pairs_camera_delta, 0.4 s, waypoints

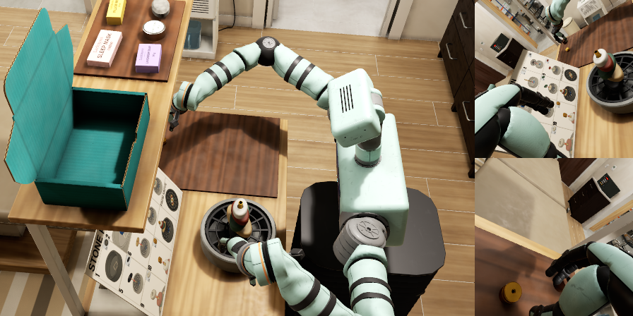R -236 -107 1706, -4 63 78, -83 -46 32, 38, tips 13 14 105, 20 65 105, 5 65 105. L 4 231 1144, -5 63 78, 59 65 -49, 81, tips 13 10 103, 18 -89 104, 3 -90 105. Base. Camera 1345, 4 -63 -78

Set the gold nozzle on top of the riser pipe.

R: position x=-13 y=+44 z=+27 grip=-1 thumb thumb_x=+0 thumb_y=+0 thumb_z=+0 middle middle_x=+0 middle_y=+0 middle_z=+0 | L: position x=+0 y=+0 z=+0 | base forward=+0 left=+0 turn_left=+0.0
